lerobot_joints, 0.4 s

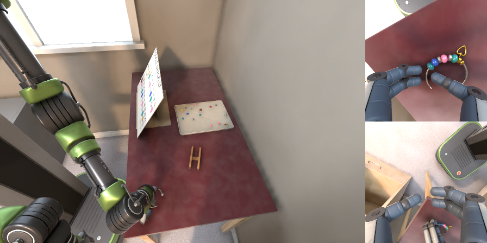R joints -17 -18 113 -32 -71 -123, 393 -182 89, 0 0 -100, -82 57 0, 16, tips 0 -17 130, 12 16 130, -12 16 130. L joints -36 23 50 -35 -94 -58, 495 -3 1, 0 0 -100, 15 99 1, 16, tips 0 17 130, 12 -16 130, -12 -16 130. Torso joints 727. Base. Camera 641 -142 732, -12 63 -77, 98 21 2
{"right_j1.pos": -17.4, "right_j2.pos": -17.8, "right_j3.pos": 113.0, "right_j4.pos": -32.4, "right_j5.pos": -71.1, "right_j6.pos": -123.5, "right_grip.pos": 13, "right_thumb_x.pos": 0.0, "right_thumb_y.pos": -17.2, "right_thumb_z.pos": 130.0, "right_index_x.pos": 11.5, "right_index_y.pos": 15.9, "right_index_z.pos": 130.4, "right_middle_x.pos": -11.5, "right_middle_y.pos": 16.2, "right_middle_z.pos": 130.5, "left_j1.pos": -36.2, "left_j2.pos": 23.0, "left_j3.pos": 50.5, "left_j4.pos": -35.2, "left_j5.pos": -93.8, "left_j6.pos": -58.3, "left_grip.pos": 13, "left_thumb_x.pos": 0.0, "left_thumb_y.pos": 17.2, "left_thumb_z.pos": 129.7, "left_index_x.pos": 11.5, "left_index_y.pos": -15.9, "left_index_z.pos": 130.3, "left_middle_x.pos": -11.5, "left_middle_y.pos": -15.5, "left_middle_z.pos": 130.3, "t1.pos": 726.8, "forward.pos": 0.0, "left.pos": 0.0, "turn_left.pos": 0.0}

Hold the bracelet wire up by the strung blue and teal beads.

{"right_j1.pos": -17.4, "right_j2.pos": -17.8, "right_j3.pos": 113.0, "right_j4.pos": -32.4, "right_j5.pos": -71.1, "right_j6.pos": -123.5, "right_grip.pos": 12, "right_thumb_x.pos": 0.0, "right_thumb_y.pos": -17.2, "right_thumb_z.pos": 130.1, "right_index_x.pos": 11.5, "right_index_y.pos": 15.8, "right_index_z.pos": 130.5, "right_middle_x.pos": -11.5, "right_middle_y.pos": 16.2, "right_middle_z.pos": 130.2, "left_j1.pos": -36.2, "left_j2.pos": 23.0, "left_j3.pos": 50.5, "left_j4.pos": -35.2, "left_j5.pos": -93.8, "left_j6.pos": -58.3, "left_grip.pos": 2, "left_thumb_x.pos": 0.0, "left_thumb_y.pos": 9.5, "left_thumb_z.pos": 129.7, "left_index_x.pos": 11.5, "left_index_y.pos": -8.4, "left_index_z.pos": 130.4, "left_middle_x.pos": -11.5, "left_middle_y.pos": -8.0, "left_middle_z.pos": 130.4, "t1.pos": 726.8, "forward.pos": 0.0, "left.pos": 0.0, "turn_left.pos": 0.0}
